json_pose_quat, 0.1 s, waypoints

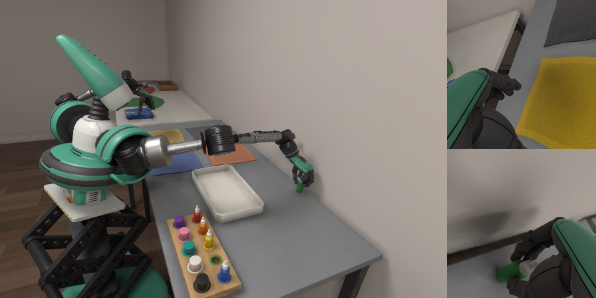R 643 -593 869, -2 -1 -100, 23 -97 0, 17, tips 15 29 124, 24 62 125, 6 62 125, -10 43 56, -22 42 51. L 499 325 1013, 1 -1 -100, -97 -26 0, 96, tips 15 12 123, 21 -106 124, 4 -106 125, -13 -107 122, -28 -104 102. Base. Camera -292 -907 1446, 70 57 -43, 65 -76 5
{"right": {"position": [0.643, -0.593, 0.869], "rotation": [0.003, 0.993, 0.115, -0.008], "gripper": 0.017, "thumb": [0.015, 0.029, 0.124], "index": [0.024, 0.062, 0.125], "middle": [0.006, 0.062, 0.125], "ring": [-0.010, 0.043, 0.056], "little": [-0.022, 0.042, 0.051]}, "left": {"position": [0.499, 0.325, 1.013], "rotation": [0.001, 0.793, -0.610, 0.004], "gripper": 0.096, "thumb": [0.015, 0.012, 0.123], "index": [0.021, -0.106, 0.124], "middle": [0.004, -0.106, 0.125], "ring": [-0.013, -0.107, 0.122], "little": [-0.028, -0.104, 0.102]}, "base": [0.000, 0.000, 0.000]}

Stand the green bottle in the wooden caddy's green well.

{"right": {"position": [0.635, -0.588, 0.903], "rotation": [0.003, 0.993, 0.122, -0.008], "gripper": 0.003, "thumb": [0.016, 0.043, 0.120], "index": [0.022, 0.054, 0.123], "middle": [0.006, 0.055, 0.122], "little": [-0.021, 0.042, 0.051]}, "left": {"position": [0.499, 0.325, 1.014], "rotation": [0.000, 0.791, -0.612, 0.005]}}
